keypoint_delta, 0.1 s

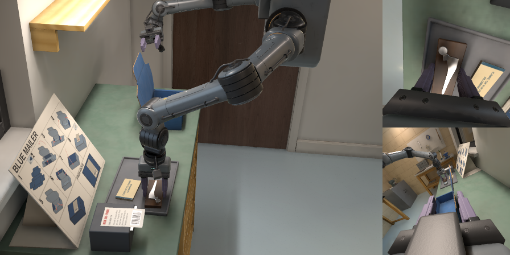R -151 764 1929, -3 9 -100, -96 27 5, 50. L -85 973 1220, 0 100 0, -100 0 4, 51. Base. Camera 993, 2 51 86, 100 -3 0

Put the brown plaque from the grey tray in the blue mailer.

L500491500510500500490500500 B500500500
